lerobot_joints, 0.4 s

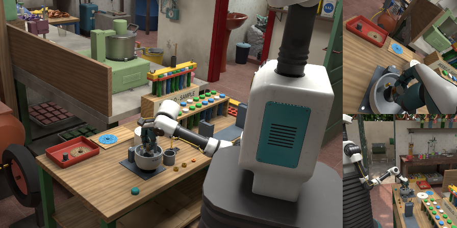R joints 4 14 105 -11 -81 43, 444 -370 121, 1 -1 -100, 75 -66 1, 13, tips 15 34 124, 24 61 125, 5 62 124, -10 43 56, -22 41 51. Torso joints 447. Base. Camera 47 845 881, 22 -87 -43, -96 -28 6
{"j1.pos": 4.1, "j2.pos": 14.3, "j3.pos": 104.8, "j4.pos": -11.3, "j5.pos": -81.0, "j6.pos": 42.9, "grip.pos": 13, "thumb_x.pos": 14.7, "thumb_y.pos": 33.5, "thumb_z.pos": 123.7, "index_x.pos": 23.5, "index_y.pos": 61.0, "index_z.pos": 125.0, "middle_x.pos": 5.4, "middle_y.pos": 61.8, "middle_z.pos": 124.2, "ring_x.pos": -10.1, "ring_y.pos": 43.2, "ring_z.pos": 55.9, "little_x.pos": -21.6, "little_y.pos": 41.4, "little_z.pos": 51.3, "t1.pos": 447.2, "forward.pos": 0.0, "left.pos": 0.0, "turn_left.pos": 0.0}

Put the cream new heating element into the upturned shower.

{"j1.pos": 3.7, "j2.pos": 13.9, "j3.pos": 103.4, "j4.pos": -11.8, "j5.pos": -79.3, "j6.pos": 43.2, "grip.pos": 1, "thumb_x.pos": 18.0, "thumb_y.pos": 58.0, "thumb_z.pos": 113.6, "index_x.pos": 20.8, "index_y.pos": 45.0, "index_z.pos": 118.4, "middle_x.pos": 5.3, "middle_y.pos": 50.3, "middle_z.pos": 119.0, "ring_x.pos": -10.4, "ring_y.pos": 42.7, "ring_z.pos": 56.0, "little_x.pos": -21.2, "little_y.pos": 41.4, "little_z.pos": 51.4, "t1.pos": 447.2, "forward.pos": -0.2, "left.pos": 0.0, "turn_left.pos": 0.0}
